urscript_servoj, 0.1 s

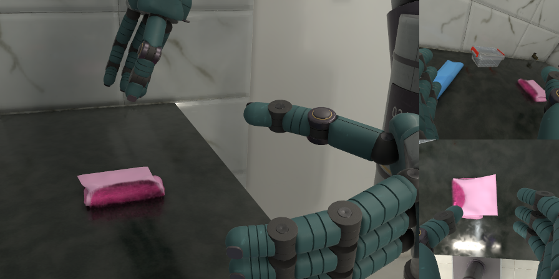R joints -2 30 -10 123 117 -6 -37, 685 -226 200, 39 10 -91, 0 -99 -11, 103, tips 0 -67 232, 37 64 235, 0 64 235, -37 64 235. L joints 46 53 -5 133 -70 -84 85, 606 278 205, 90 -42 -7, -38 -87 32, 202, tips 0 120 232, 37 -117 234, 0 -117 234, -37 -117 234. Torso joints 238. Camera 788 677 412, -27 -90 -35, -96 29 1
servoj([-0.0286, 0.5260, -0.1744, 2.1409, 2.0473, -0.1007, -0.6534]) # right
rq_move(125) # right
set_thumb([0.000, -0.067, 0.232]) # right
set_index([0.037, 0.064, 0.235]) # right
set_middle([0.000, 0.064, 0.235]) # right
set_ring([-0.037, 0.064, 0.235]) # right
servoj([0.7950, 0.9334, -0.0839, 2.3184, -1.2255, -1.4600, 1.4874]) # left
rq_move(0) # left
set_thumb([0.000, 0.120, 0.232]) # left
set_index([0.037, -0.117, 0.234]) # left
set_middle([0.000, -0.117, 0.234]) # left
set_ring([-0.037, -0.117, 0.234]) # left
set_torso([0.238])

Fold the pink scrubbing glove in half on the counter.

halt
